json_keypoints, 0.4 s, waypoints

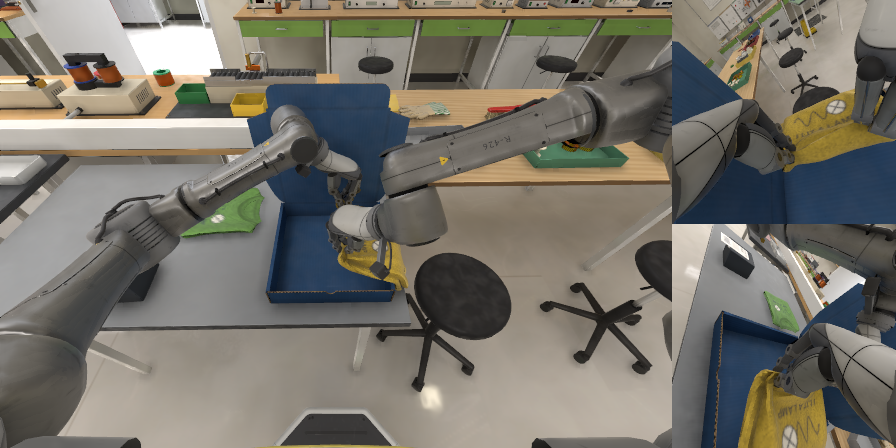R 484 -20 144, 19 -1 -98, 56 82 10, 0, tips 17 44 134, 26 59 136, 4 55 136, -11 52 132. L 628 -20 143, -5 0 -100, -24 97 1, 0, tips 17 -43 134, 26 -55 136, 7 -55 136, -11 -51 131. Base. Head 0 49. Camera 135 0 623, 66 0 -75, 0 -100 0
{"right": {"points": [461.8, -19.7, 261.5, 478.6, -28.5, 142.6, 489.9, -12.1, 144.6], "thumb": [17.4, 43.6, 134.1], "index": [26.1, 58.8, 136.3], "middle": [4.3, 55.1, 135.5], "ring": [-11.1, 52.0, 131.6]}, "left": {"points": [634.4, -20.1, 263.0, 626.0, -10.5, 143.3, 630.9, -29.9, 143.1], "thumb": [17.2, -42.8, 134.4], "index": [25.8, -55.1, 136.0], "middle": [6.6, -55.1, 136.4], "ring": [-11.4, -51.2, 131.3]}, "base": [0.0, 0.0, 0.000], "head": [0.001, 0.850]}

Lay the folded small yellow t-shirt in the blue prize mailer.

{"right": {"points": [463.8, 71.5, 198.5, 479.7, 62.8, 79.4, 486.5, 81.6, 80.7], "thumb": [23.0, 83.6, 111.3], "index": [19.9, 33.4, 123.8], "middle": [5.5, 43.0, 128.5], "ring": [-11.1, 52.0, 131.3]}, "left": {"points": [635.0, 60.2, 199.1, 625.6, 81.3, 80.9, 630.7, 62.1, 78.8], "thumb": [23.0, -84.1, 111.4], "index": [18.8, -30.2, 122.7], "middle": [5.3, -40.9, 128.4], "ring": [-11.4, -51.8, 131.1]}, "base": [0.0, -0.1, 0.000]}
